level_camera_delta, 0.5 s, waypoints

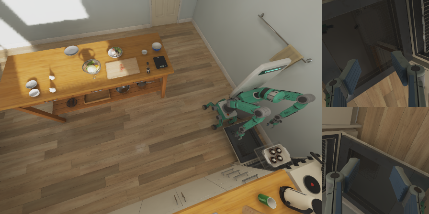R 1123 1499 158, 17 89 -42, -32 46 83, 46. L 1642 1499 311, 9 89 -45, 18 -46 -87, 46. Base. Camera 2128, 4 93 37, 100 -4 0

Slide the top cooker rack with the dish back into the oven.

R501500500500500500500 L501501500500500500500 B497451489
